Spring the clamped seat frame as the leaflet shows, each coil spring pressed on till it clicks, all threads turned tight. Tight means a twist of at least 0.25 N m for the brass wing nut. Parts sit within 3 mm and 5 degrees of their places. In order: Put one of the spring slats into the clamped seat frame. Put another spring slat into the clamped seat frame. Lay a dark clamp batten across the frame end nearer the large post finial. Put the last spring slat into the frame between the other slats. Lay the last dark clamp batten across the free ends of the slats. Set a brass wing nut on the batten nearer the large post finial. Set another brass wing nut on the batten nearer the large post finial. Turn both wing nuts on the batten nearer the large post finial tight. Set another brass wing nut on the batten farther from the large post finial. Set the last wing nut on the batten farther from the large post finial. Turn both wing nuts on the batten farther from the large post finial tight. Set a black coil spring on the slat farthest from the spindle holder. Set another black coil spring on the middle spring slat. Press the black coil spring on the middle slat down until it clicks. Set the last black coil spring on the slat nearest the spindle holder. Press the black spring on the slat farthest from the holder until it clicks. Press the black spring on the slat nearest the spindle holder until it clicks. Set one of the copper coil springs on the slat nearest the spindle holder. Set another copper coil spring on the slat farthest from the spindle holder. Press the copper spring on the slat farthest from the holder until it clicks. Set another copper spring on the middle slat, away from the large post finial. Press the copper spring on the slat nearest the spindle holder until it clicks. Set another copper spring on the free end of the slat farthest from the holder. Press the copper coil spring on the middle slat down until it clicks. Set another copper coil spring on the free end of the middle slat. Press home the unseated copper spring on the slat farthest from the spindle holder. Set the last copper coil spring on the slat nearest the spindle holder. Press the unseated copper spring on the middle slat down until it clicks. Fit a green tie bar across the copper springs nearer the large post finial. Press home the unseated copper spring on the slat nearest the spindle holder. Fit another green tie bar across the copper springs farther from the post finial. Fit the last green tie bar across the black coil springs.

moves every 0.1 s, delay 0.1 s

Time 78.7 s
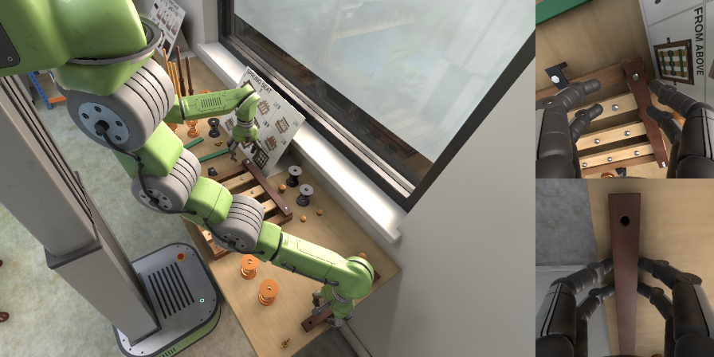C549 R566728318500600500445500583025t519482647i518523647m482522646r482481646e495636332 L494704455501600500598499522058t519537647i518463646m482463647r482536647e420637431

Rt500530485i500459478m500459478r500537479
Ri500459478
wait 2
R499499500
R499495501
R498488502500502500500
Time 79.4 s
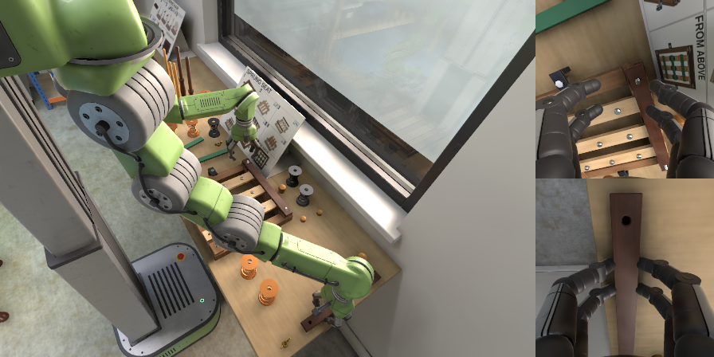C549 R566728318500600500445500583023t519483647i518522646m482521646r482482646e495636332 L493704455500600501598500522058t519537647i518463646m482463647r482536647e420638431

R498476507500507500500
R498466512500512499500
R496458519500519499500
R495455525500526500500
R494461530501532501500
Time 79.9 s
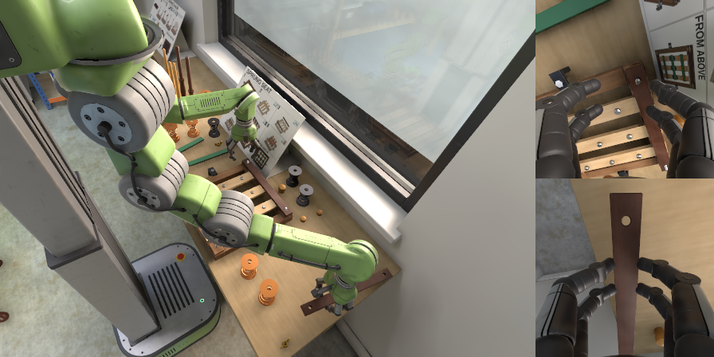C549 R565711325501600499468501595023t519483647i518522646m482521646r482482646e488636336 L493704455500600501598500522058t519537647i518463646m482463647r482536647e420638431

R494472534501535501500
R494484536501537500500
R494492536500538500500
R493497536500538500500
R494498536501537500500
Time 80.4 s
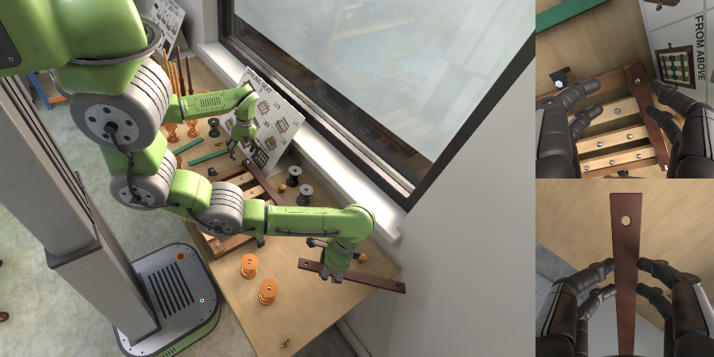C549 R563703341500600499526501597023t519483647i518522646m482521646r482482646e485637341 L493704455500600501598500522058t519537647i518463646m482463647r482536647e420638431

R493499534501536500500
R494499533501534500500
R494499528500530500500
R496498522500524500500
R496499515501516500500
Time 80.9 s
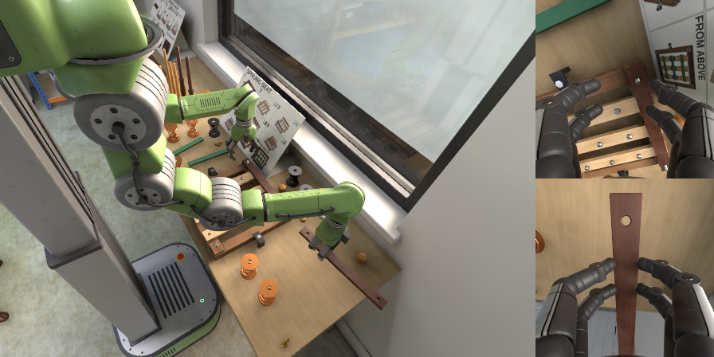C549 R561703357500600499575501566023t519483647i518522646m482521646r482482646e484639346 L493704455500600501598500522058t519537647i518463646m482463647r482536647e420638431

R498499509501510499500
R498499504
hold
R498499500500500500500
R499499500
hold
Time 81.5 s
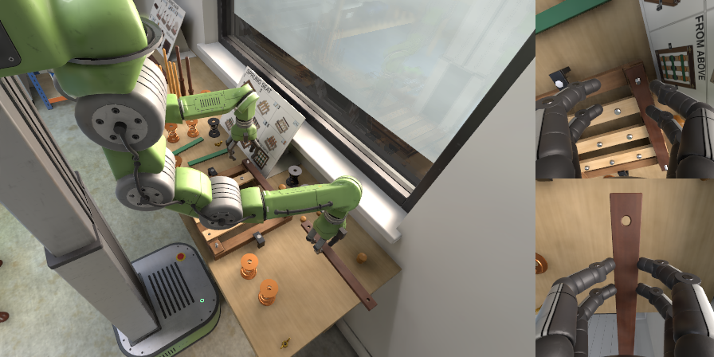C549 R560703361500600500583500556023t519483647i518522646m482521646r482482646e484639347 L493704455500600501598500522058t519537647i518463646m482463647r482536647e419638431

B497504500
B493510500
B487518500
B482525500
B477533500
